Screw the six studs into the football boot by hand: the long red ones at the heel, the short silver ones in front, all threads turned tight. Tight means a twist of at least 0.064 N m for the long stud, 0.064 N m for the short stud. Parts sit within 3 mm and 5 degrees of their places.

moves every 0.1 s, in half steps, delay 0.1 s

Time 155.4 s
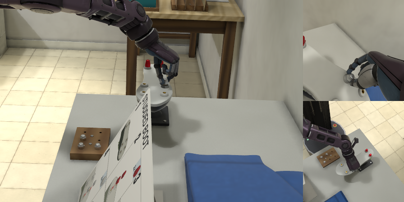C525 R513634561500600499600500501000t503532604i522547604m506537560r492533554l482533548e443566517

Rt512509498i496491496
Rt511510496i496490495
Rt511512496i496489495
Rt510513495i496488495
Rt510514495
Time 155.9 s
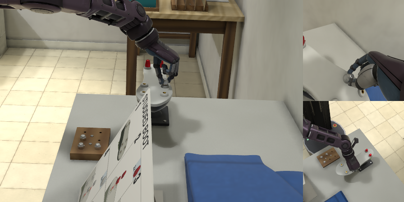C525 R513634561500600500600500501001t507529605i519549605m506537560r492533554l482533548e443566517

Rt509515494i497487495
hold
Rt503500500i497501500
Rt502497500i500503500
Rt501496500i499505500
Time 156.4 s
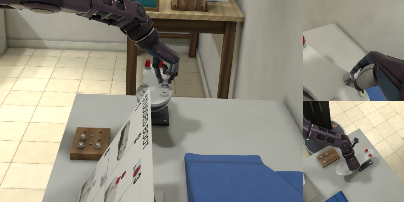C525 R513634561500600499600500501004t512528605i513551605m506537560r492533554l482533548e443566517

Rt500497499i501503499
Rt494499499i505501499
Rt490502500i510498500
Rt488505500i511495500
Rt493506500i507494500
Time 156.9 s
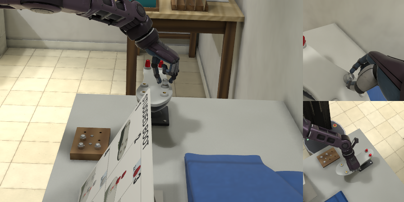C525 R513634561500600500600500501009t508525604i518555605m506537560r492533554l482533548e443566517

Rt501510499i500491498
Rt509513498i495488496
Rt511514497i493486495
Rt512508498i495491497
R499500503t512508498
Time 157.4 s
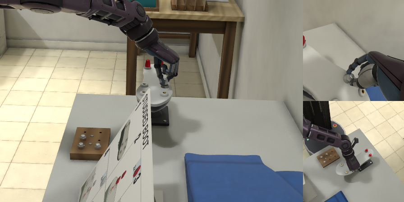C525 R513634561500600500600500501000t503532604i522546604m506537560r492533554l482533548e443566517

Rt512509497
Rt511511496i496490495
Rt511513495i496489495
hold
Rt509515495i498487495
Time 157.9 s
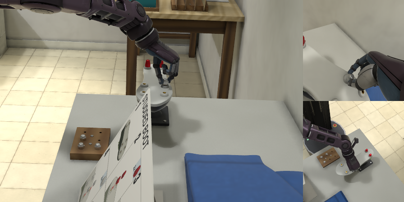C525 R513634561500600500600500501002t508529604i518549605m506537560r492533554l482533548e443566518

Rt508516494
hold
Rt503499500i498502500
Rt502496500i498505500
Rt501496500
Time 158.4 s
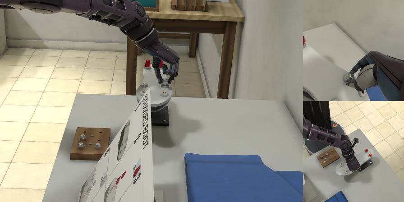C525 R513634561500600500600500501004t512528605i514551605m506537560r492533554l482533548e443566517

Rt496497499i503503499
Rt491500500i508500500
Rt488504500i511496500
Rt491506500i509494500
Rt498509499i503492499
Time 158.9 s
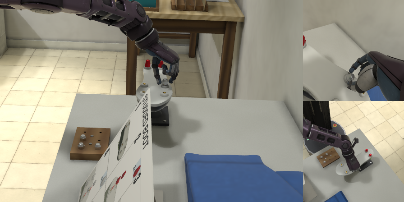C525 R513634561500600499600500501008t505525605i520554605m506537560r492533554l482533548e443566518

Rt506512498i496489497
Rt511514497i494486495
Rt512509499i495491497
hold
Rt512509497i496491496
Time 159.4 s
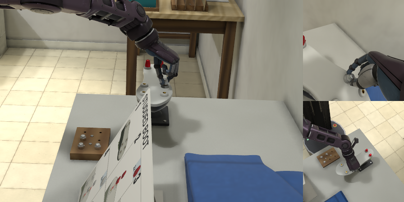C525 R513634561500600499600500501000t504532604i522546604m506537560r492533554l482533548e443566518

Rt511511496i496490495
Rt511512495i496489495
Rt510513495
Rt509515495
Rt508515494i499487495
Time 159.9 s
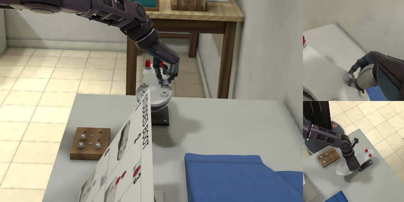C525 R513634561500600500600500501002t509528605i517550605m506537560r492533554l482533548e443566518

hold
Rt503500500i497501500
Rt502497500i498504500
Rt502496500i499505500
Rt499497499i502504499
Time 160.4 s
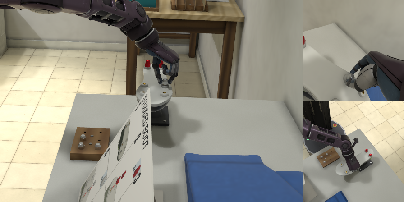C525 R513634561500600500600500501006t512526605i513552605m506537560r492533554l482533548e443566518

Rt493499500i506501500
Rt489503500i510497500
Rt489505500i510495500
Rt495507499i505493499
Rt503510499i498490498
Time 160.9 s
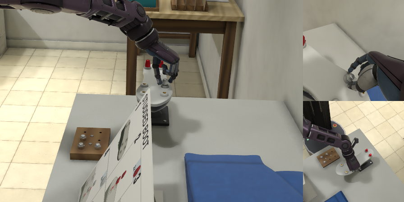C525 R513634561500600500600500501006t503526604i522553605m506537560r492533554l482533548e443566518

Rt509513498i494487496
Rt511514498i494487496
Rt512509499i496491497
Rt512509498
Rt512510497i497490496
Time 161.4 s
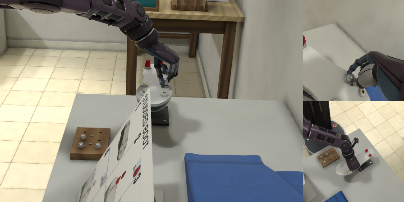C525 R513634561500600500600500501000t504531605i521547605m506537560r492533554l482533548e443566518

Rt511512496i496489495
Rt511513495
Rt510514494i496488494
hold
hold
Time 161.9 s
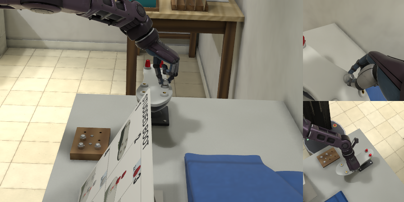C525 R513634561500600499600500501003t509528605i517550605m506537560r492533554l482533548e443566518

Rt506516494i501486495
Rt501498499i499503500
Rt501496499i499505500
Rt499496500i500505500
Rt495498500i504502500
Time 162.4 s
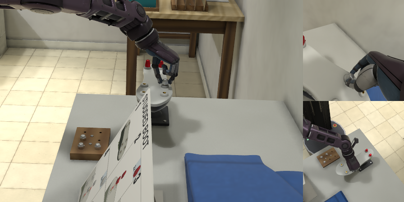C525 R513634561500600500600500501006t513526604i513553605m506537560r492533554l482533548e443566518

Rt490501500i509499500
Rt488505500i511495500
Rt492506500i508494500
Rt500509500i502492499
Rt508512499i496488497
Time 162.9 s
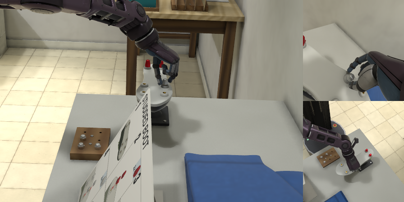C525 R513634561500600500600500501004t502527604i524552605m506537560r492533554l482533548e443566518

Rt511514497i493486495
Rt512509498i495491496
hold
Rt512509497i497491496
Rt511511496i496490495
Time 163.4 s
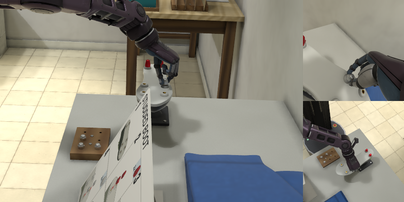C525 R513634561500600499600500501000t505531605i521547605m506537560r492533554l482533548e443566518

Rt511512495
Rt510513495i496488495
Rt509515495
hold
Rt507516494
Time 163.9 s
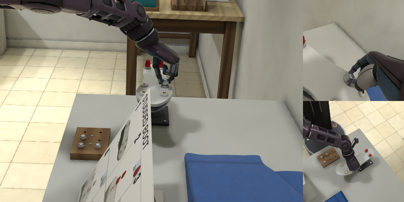C525 R513634561500600500600500501003t510528605i516550605m506537560r492533554l482533548e443566518

Rt503499500i498502500
Rt503496500i498505500
Rt502496500i498505500
Rt498497499i502503499
Rt492500500i507500500
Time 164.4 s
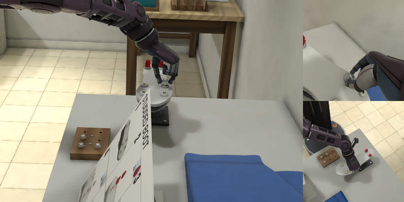C525 R513634561500600500600500501008t514525605i513554605m506537560r492533554l482533548e443566518

Rt488504500i511497500
Rt489506500i510495500
Rt496508499i504493499
Rt505511499i497489498
Rt510513498i493486496
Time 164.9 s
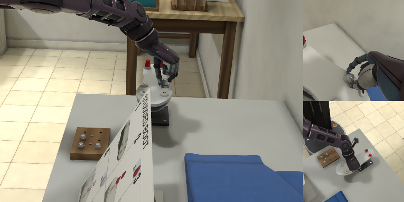C525 R513634561500600499600500501002t501529604i525551605m506537560r492533554l482533548e443566518

Rt513509499i495490497
Rt512508498
Rt512509497i497491496
Rt511511496i496490495
hold
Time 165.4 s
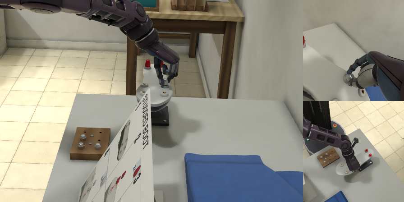C525 R513634561500600500600500501000t506530605i521548605m506537560r492533554l482533548e443566517

Rt510513495i496488495
Rt509514495
Rt509515494i498487495
hold
Rt503500500i498501500
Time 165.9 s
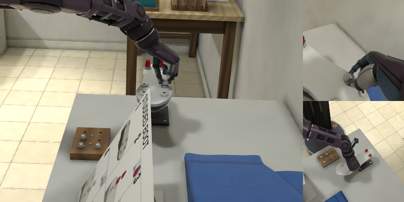C525 R513634561500600499600500501003t511528605i515550605m506537560r492533554l482533548e443566518

Rt502498500i498503500
Rt501496500i498505500
Rt499497499i500504499
R498500501t494499499i505502499
Rt490502500i510498500
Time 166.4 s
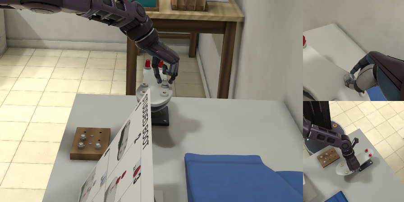C525 R513634562500600500600500501009t513525604i513555605m506537560r492533554l482533548e443566518

Rt489505500i511495500
Rt494506500i507493500
Rt502509499i500491498
Rt509513498i495487496
Rt511514497i493486495
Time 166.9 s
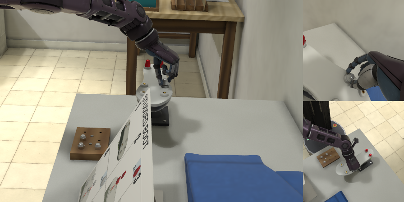C525 R513634561500600499600500501000t502530604i524549605m506537560r492533554l482533548e443566517

Rt512509499i495491497
Rt511509498
Rt511510497i496490496
Rt510512496
Rt510513495i496489495
